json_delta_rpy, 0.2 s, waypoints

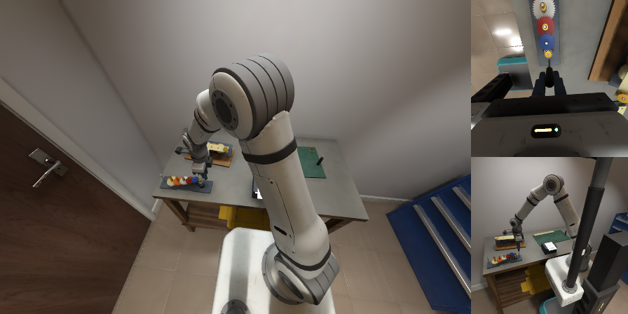R 379 356 128, 0 0 -100, 100 1 0, 15. Base. Head 8 51. Camera -1 160 746, 63 8 -77, 13 -99 0

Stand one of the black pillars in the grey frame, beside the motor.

{"arm": {"position": {"x": -0.1, "y": -0.4, "z": -38.5}, "grip": 0.01}, "base": {"forward": 0.0, "left": 0.1, "turn_left": 0.0}, "head": {"pan": -0.1, "tilt": 0.0}}
